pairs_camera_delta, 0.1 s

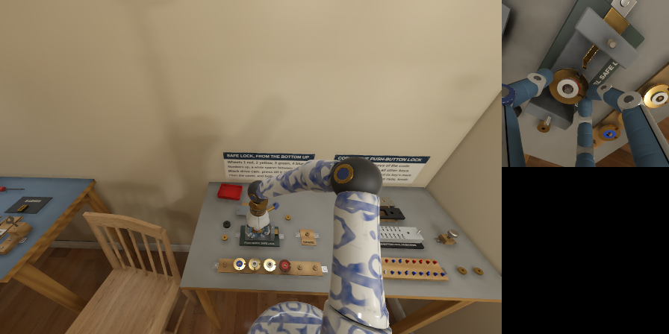R 27 275 839, 0 77 64, 8 64 -77, 30, tips 0 -50 147, 8 5 146, -8 4 145. Base. Camera 805, 0 -77 -64

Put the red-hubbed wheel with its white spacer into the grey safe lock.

position x=+0 y=+4 z=+3 rotation rx=+0.0 ry=+0.1 rz=+0.0 grip=-15 thumb thumb_x=+0 thumb_y=+11 thumb_z=-1 index index_x=-3 index_y=-8 index_z=-3 middle middle_x=+3 middle_y=-6 middle_z=-3 | base forward=+0 left=+0 turn_left=+0.0
